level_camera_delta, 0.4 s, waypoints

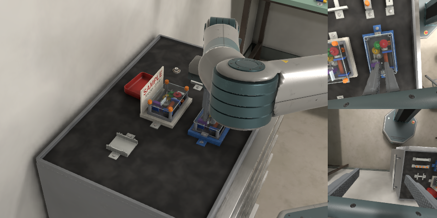R 431 442 1354, 0 100 0, -53 0 -85, 128. L 147 801 890, 0 100 0, 89 0 -46, 13. Base. Camera 858, 2 66 75, 100 -3 0

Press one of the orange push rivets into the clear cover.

R500500499 L510470524500500500507 B500500500
